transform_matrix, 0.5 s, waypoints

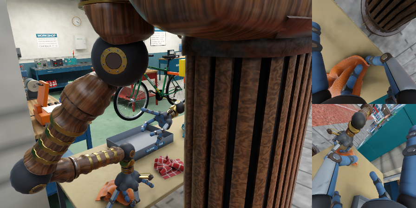R 551 -203 277, 0 95 -31, 100 0 0, 60, tips 0 -40 179, 146 0 158, 0 40 179, -143 0 160. L 413 39 19, 0 0 -100, -100 0 0, 20, tips 0 20 177, 144 0 159, 0 -19 176, -141 0 162. Base. Camera -329 498 789, 72 -63 -29, -66 -75 -3
right matrix: -0.002 1.000 0.004 0.551 0.307 -0.003 0.952 -0.203 0.952 0.003 -0.307 0.277; gripper: 0.060; thumb: 0.000 -0.040 0.179; index: 0.146 0.000 0.158; middle: 0.000 0.040 0.179; ring: -0.143 0.000 0.160
left matrix: -0.001 -1.000 0.001 0.413 -1.000 0.001 -0.001 0.039 0.001 -0.001 -1.000 0.019; gripper: 0.020; thumb: 0.000 0.020 0.177; index: 0.144 0.000 0.159; middle: 0.000 -0.019 0.176; ring: -0.141 0.000 0.162
base: 0.000 0.000 0.000

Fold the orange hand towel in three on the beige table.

right gripper: 0.061; middle: 0.000 0.041 0.179; ring: -0.146 0.000 0.157
left matrix: -0.015 -1.000 0.003 0.414 -1.000 0.015 0.001 0.041 -0.001 -0.003 -1.000 0.015; gripper: 0.000; thumb: 0.000 0.005 0.169; index: 0.130 0.000 0.169; middle: 0.000 0.000 0.165; ring: -0.130 0.000 0.170
